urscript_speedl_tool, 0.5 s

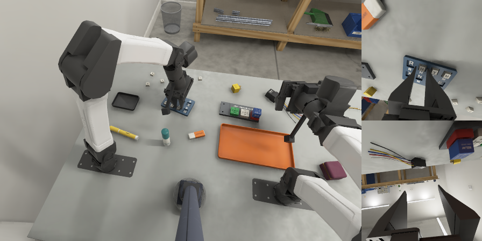R 378 519 392, 7 46 89, -100 5 5, 75. L -9 606 429, 19 98 7, -90 15 42, 26. Camera 629, 0 86 51, 100 0 0

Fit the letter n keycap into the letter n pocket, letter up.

speedl(in_tool([0.000, 0.000, 0.000, 0.00, 0.00, 0.00]), a=5) # right
rq_move(0) # right
speedl(in_tool([-0.056, -0.007, -0.052, -0.10, -0.09, -0.12]), a=5) # left
rq_move(167) # left
